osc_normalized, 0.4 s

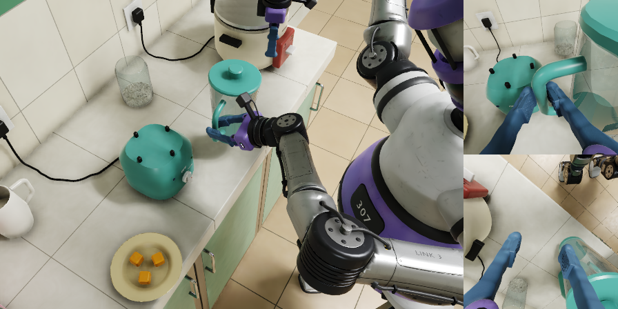R 250 -462 272, 1 1 -100, 38 93 1, 56. L 445 -281 193, 65 -63 -43, -65 -75 10, 15. Camera 566 348 948, -15 -58 -80, -97 24 0

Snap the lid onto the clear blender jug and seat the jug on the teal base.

[-0.027, -0.025, 0.002, 0.000, 0.000, 0.000, -0.12, 0.224, 0.044, 0.450, 0.000, 0.000, 0.000, 1.00]
